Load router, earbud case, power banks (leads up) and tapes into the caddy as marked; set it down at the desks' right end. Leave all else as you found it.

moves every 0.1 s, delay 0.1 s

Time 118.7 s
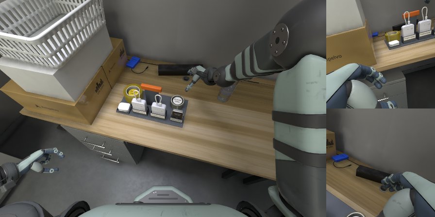C557 R526621362446583512521500598080t513487602i517591603m503592605r490592601e546527290 L398649282557582500499500400035t513484604i520437605m505437605r492466555e378566203 E500556

Rt500502501
hold
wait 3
B500507500
B499519500
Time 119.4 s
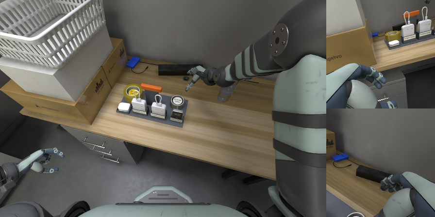C557 R526621362446583512521500598080t513489603i517589604m503590605r490590602e545527290 L398649282557582500499500400035t513484604i520437605m505437605r492466555e377566203 E500556

B498533501
B498544501
B498551501
B497553501
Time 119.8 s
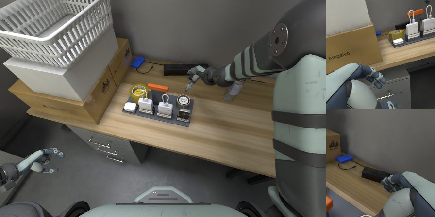C557 R526621362446583512521500598080t513489603i517589604m503590605r490590602e542527290 L397649282557582500499500400035t513484604i520437605m505437605r492466555e374566203 E500556

R501500500 B497551501
B498546500
B499536500
B499524500
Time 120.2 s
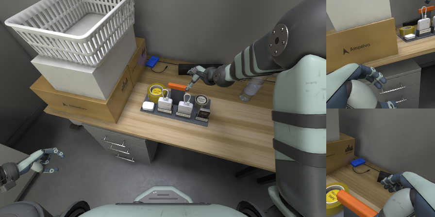C557 R527621362446583512521500598080t513489603i517589604m503590605r490590602e545528290 L399649282558582500499500400035t513484604i520437605m505437605r492466555e377566203 E500556

hold
hold
hold
hold
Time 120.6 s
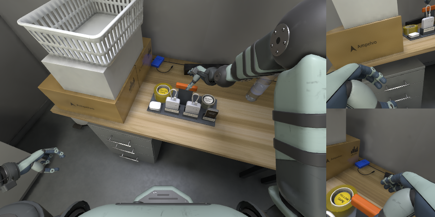C557 R527621362446583512521500598080t513489603i517589604m503590605r490590602e547528290 L399649282557582500499500400035t513484604i520437605m505437605r492466555e378566203 E500556

hold
hold
hold
hold
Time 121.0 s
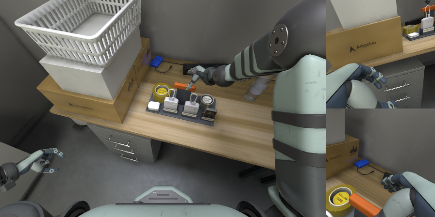C557 R526621362446583512521500598080t513489603i517589604m503590605r490590602e546528290 L398649282558582500499500400035t513484604i520437605m505437605r492466555e378566203 E500556

hold
hold
hold
hold
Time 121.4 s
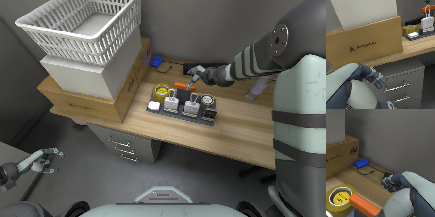C557 R526621362446583512521500598080t513489603i517589604m503590605r490590602e545528290 L398649282557582500499500400035t513484604i520437605m505437605r492466555e378566203 E500556

hold
hold
hold
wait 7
R502495499t500507501i500493501m500497500r500497500
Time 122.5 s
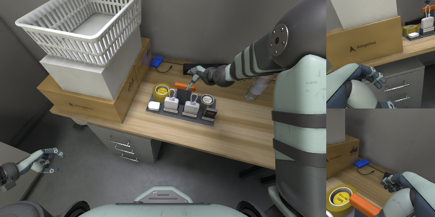C557 R526621362446583512521500598080t513489603i517589604m503590605r490590602e546528290 L398649282557582500499500400035t513484604i520437605m505437605r492466555e378566203 E500556

R504488499500499500500t500510501i500490501m500494500r500494500
R508479499500497499500t500512501i501488501m500491500r500491500
R509475498500496499500t500512500i501489500m500490500r500490500
R505489499500497500500t500512500i500489500m500489500r500489500
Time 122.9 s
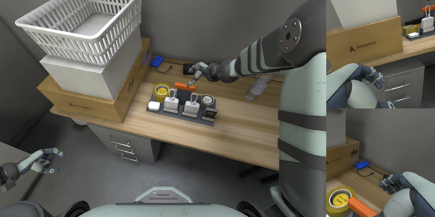C557 R529614362446584510517500598064t513502604i518576605m503581605r490581602e548524287 L398649282557582500499500400035t513484604i520437605m505437605r492466555e378566203 E500556

R498509500500498500500t500512500i500489500m500489500r500489500
R496518501t500506500i500494500m500488500r500488500
R496514501500499500500t500505500i500495500m500495500r500495500
Rm500495500r500495500
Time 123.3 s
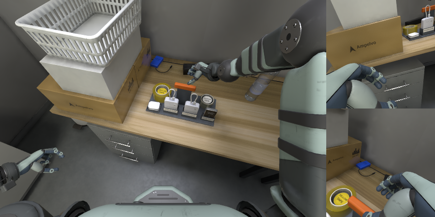C557 R527619363446584508515500599043t513512604i518567605m503568605r490568602e548527289 L398649282557582500499500400035t513484604i520437605m505437605r492466555e378566203 E500556

Rt500504500i500497500m500499500r500497500
Rt501518497i500490499m500494499
R501500499t500501500i500500501m500498500
R501501500t500497500i500502500
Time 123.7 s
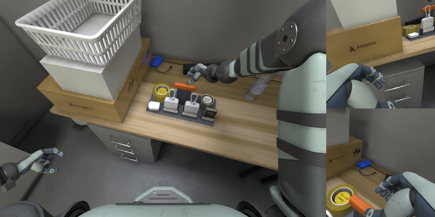C557 R527619363446584508515500599026t513523603i518560605m503564605r490566602e548527290 L398649282557582500499500400035t513484604i520437605m505437605r492466555e378566203 E500556

R500507501
R499512501
R497517501
R496520501
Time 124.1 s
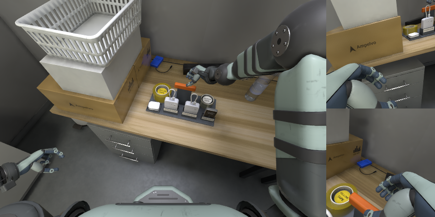C557 R526624363446584508515500599037t513515604i518564605m503565605r490566602e547530292 L398649282557582500499500400035t513484604i520437605m505437605r492466555e378566203 E500556

R495519500
R496515500
R498510500
R499506499
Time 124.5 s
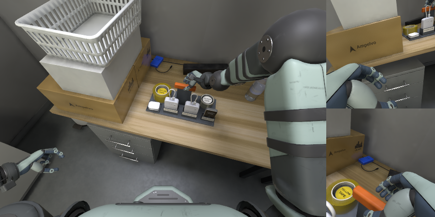C557 R524630364446584508515500599037t513514604i518565605m503565605r490566602e547535295 L398649282557582500499500400035t513484604i520437605m505437605r492466555e378566203 E500556

hold
hold
R501500499
hold
Rt500501500i500499500m500498500r500498500
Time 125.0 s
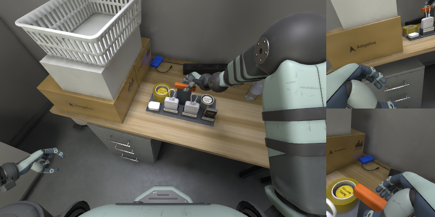C557 R524631364446584508515500599037t513514604i518565605m503565605r490566602e547535295 L398649282557582500499500400035t513484604i520437605m505437605r492466555e378566203 E500556

Rt500505500i500496500m500495500r500495500
hold
Ri500495500m500495500r500495500
Rt500503500i500496500m500495500r500495500
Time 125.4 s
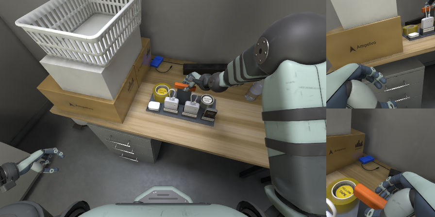C557 R524631364446584508515500599029t513519604i518561605m503560605r490561602e547535295 L398649282557582500499500400035t513484604i520437605m505437605r492466555e378566203 E500556

Rt500503500i500496500m500495500r500495500
Rt500503500i500496500m500495500r500495500
Rt500503500i500496500m500495500r500495500
R501499499t500503500i500496500m500495500r500495500
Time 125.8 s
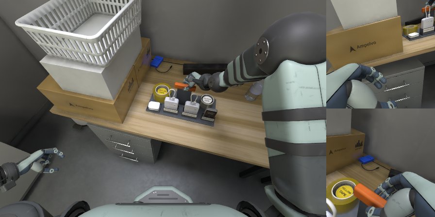C557 R524631364446584508515500599020t513522604i518556605m503554605r490555602e547535295 L398649282557582500499500400035t513484604i520437605m505437605r492466555e378566203 E500556

Rt500504500i500496500m500495500r500495500
Ri500496500m500499500r500495500
Rt499504500i500499500r500495500
Rt500510497i500495498m500496498
Rt503529487i499483493m501489495r500495498
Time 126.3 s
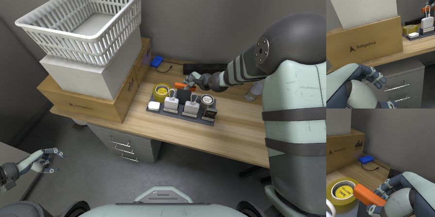C557 R524631364446584508515500599014t513525604i518552605m503551605r490550603e547535295 L398649282557582500499500400035t513484604i520437605m505437605r492466555e378566203 E500556

Rt507543472i499473486m501484492r501492496
Rt508545467i499472484m501483491r501490496
Rt507545467i499471484m501482491r501491496
R501497499500500500500
R501494499
R501488499
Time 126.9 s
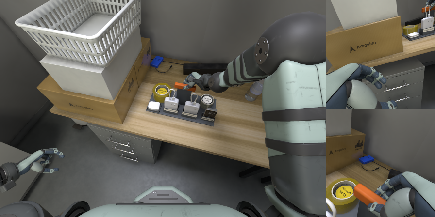C557 R524631364446584508515500599011t513527604i517551605m502550605r490549602e546535295 L398649282557582500499500400035t513484604i520437605m505437605r492466555e378566203 E500556

R501482499
R501474499
R501470498
R502466498
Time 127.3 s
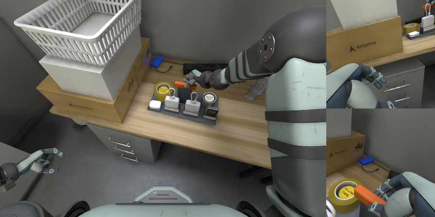C557 R524626363446584508515500599011t513526604i517551605m501550605r490548602e546530291 L398649281557582500499500400035t513484604i520437605m505437605r492466555e378565202 E500556

R502467499
R502472499
R502480499
R502487499
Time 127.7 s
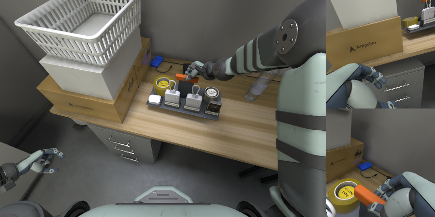C557 R524615363446584508515500599011t513526604i517550605m501549605r490548602e546524287 L398649281557582500499500400035t513484604i520437605m505437605r492466555e378566202 E500556

hold
hold
hold
Rt508546466i499473485r501493497
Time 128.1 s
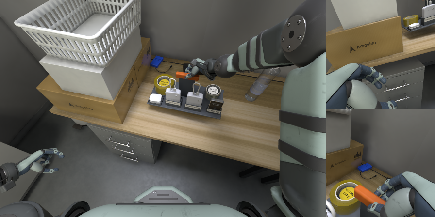C557 R524614363446584508515500599011t513526604i517550605m501549605r490548602e546524286 L398649281557582500499500400035t513484604i520437605m505437605r492466555e378566202 E500556

hold
R501495497
hold
hold
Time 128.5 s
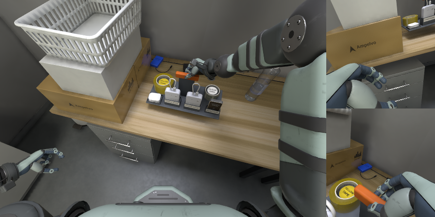C557 R524614363446584508515500599011t513526604i517550605m501549605r490548602e546524286 L398649281557582500499500400035t513484604i520437605m505437605r492466555e378566202 E500556

R502496498499500500500
hold
hold
hold
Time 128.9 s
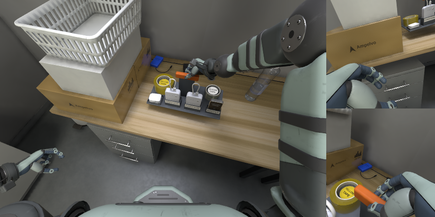C557 R524614363447584508515500599011t513526604i517551605m501549605r490548602e546524286 L398649281557582500499500400035t513484604i520437605m505437605r492466555e378566202 E500556

E498499
E483495
E455487
E420478
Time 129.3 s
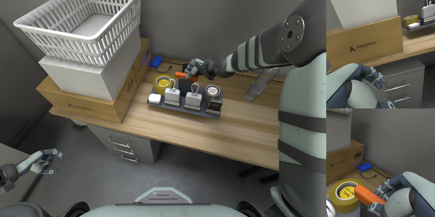C557 R520614364446584506512500599011t513526604i517551605m501549605r490548602e544524287 L396649278557582501502500400035t513484604i520437605m505437605r492466555e379566198 E498556

E388469
E366462
E357460
E364461
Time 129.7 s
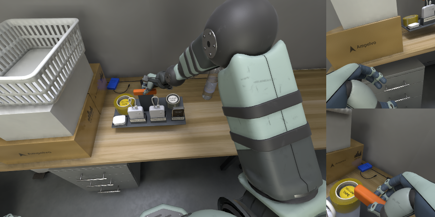C549 R458617358449584482467500595011t513526604i517551605m501549605r490548602e514527300 L385652227551582526546500411035t513484604i520437605m505437605r492466555e404569148 E472548

E385468
E418477
hold
hold
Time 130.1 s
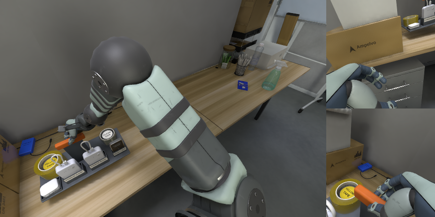C542 R403620325462584461428500570011t513526604i517551605m501549605r490548602e479530298 L397655175534582546581500441035t513484604i520437605m505437605r492466555e449572113 E446541

hold
hold
hold
hold
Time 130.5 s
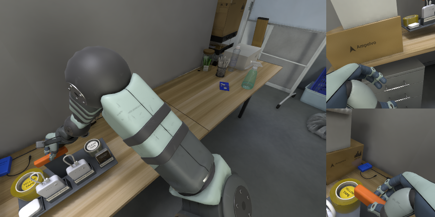C541 R399620321464584460425500566011t513526604i517551605m501549605r490548602e476530297 L399656171532582548583500445035t513484604i520437605m505437605r492466555e454572111 E443540

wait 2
B498497500
B496493500
B493489500
B491486500
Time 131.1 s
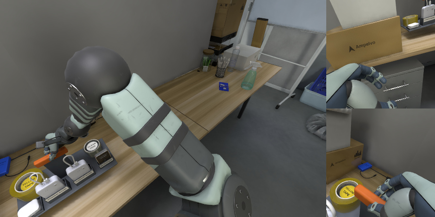C541 R399621321464584460425500566011t513526604i517551605m501549605r490548602e476530298 L399656171532582548583500445035t513484604i520437605m505437605r492466555e455572111 E443540

R504495501 B488483500
Re496502497 B486479500
B484475500
B482472500
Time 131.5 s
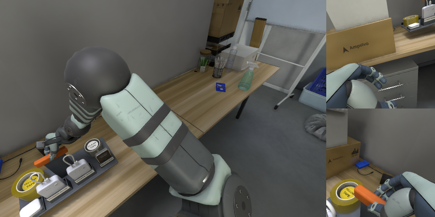C541 R399620321464584460425500567011t513526604i517551605m501549605r490548602e476530297 L399656171532582548583500445035t513484604i520437605m505437605r492466555e455572111 E443540

B479469500
B477465500
B475462501
B473459501
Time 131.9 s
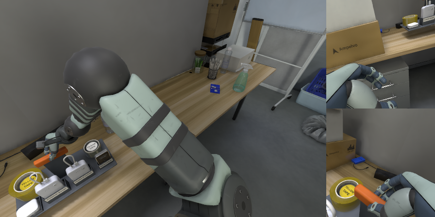C541 R399620321464584460425500566011t513526604i517551605m501549605r490548602e473531296 L399656171532582548583500445035t513484604i520437605m505437605r492466555e452572110 E443540

B471457500
B470454500
B468451500
B466448500
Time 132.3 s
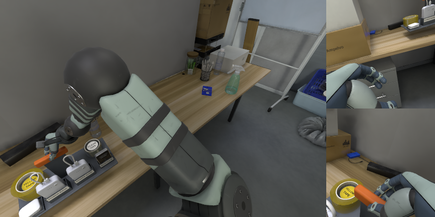C541 R399620321464584460425500566011t513526604i517551605m501549605r490548602e476531297 L399656171532582548583500445035t513484604i520437605m505437605r492466555e455572111 E443540

B465446500
B464444501
B462442501
B460440500
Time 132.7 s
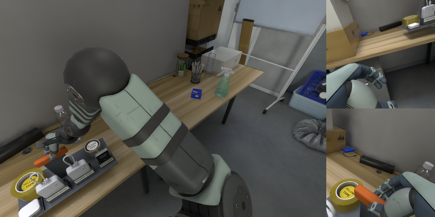C541 R399621321464584460425500567011t513526604i517551605m501549605r490548602e476531297 L399656171532582548583500445035t513484604i520437605m505437605r492466555e454572111 E443540

B460439500
B459438500
Rt507546466m503482491r500494498 B458437500
B457435500
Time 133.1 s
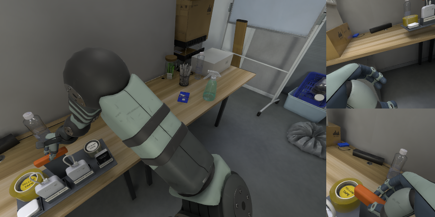C541 R399620321464584460425500566011t513526604i517551605m502549605r489548602e475531297 L399656171532582548583500445035t513484604i520437605m505437605r492466555e454572111 E443540

B457434501
Rm501483491r501493497 B457434501
B457434500
B457434500
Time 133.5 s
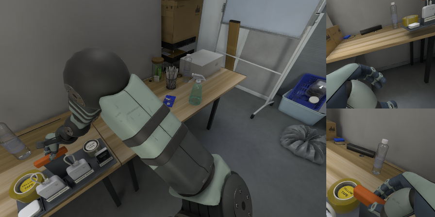C541 R399620321464584460425500566011t513526604i518550605m506550606r489549602e475531297 L399656171532582548583500445035t513484604i520437605m505437605r492466555e454572111 E443540

Rt507546465m498485492r501492497 B456433500
B456433501
B457434500
B458435500
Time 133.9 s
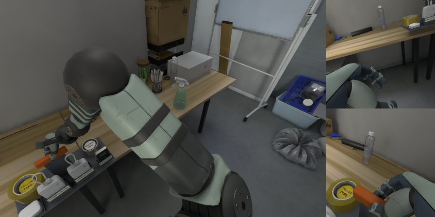C541 R399620321464584460425500566011t511526604i518550605m503550606r488549603e475531297 L399655171532582548583500445035t513484604i520437605m505437605r492466555e454572111 E443540

Rm501483491r502490496 B458436500
B458437501
B459439501
Rt510547465m503482490 B460440500
